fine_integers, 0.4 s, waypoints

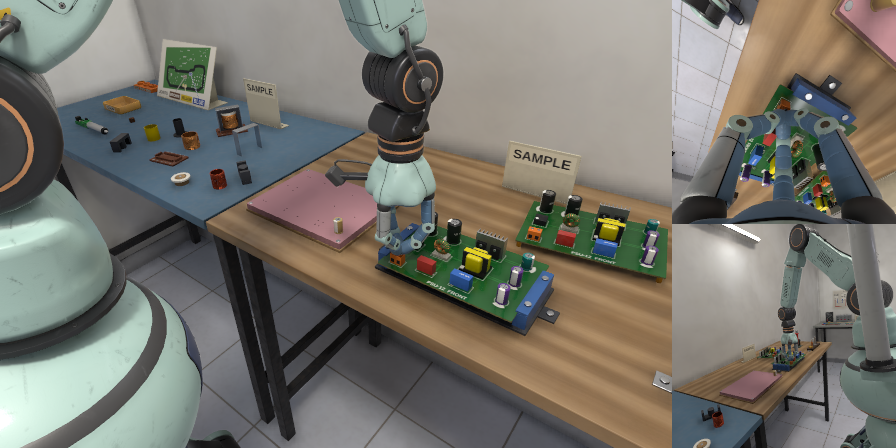R 388 -53 61, 0 0 -100, 98 20 0, 0, tips 0 -5 145, 3 5 145, -7 3 145. Base. Camera -7 -439 467, 49 67 -55, 78 -62 -6
38782,-5311,6108,19809,24376,-1,0,0,-468,14481,324,463,14494,-664,290,14462,0,0,0

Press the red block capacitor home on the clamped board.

39859,-8459,7372,19788,24397,-2,0,0,308,14242,-544,-298,14059,390,-211,14032,-10,-2,0
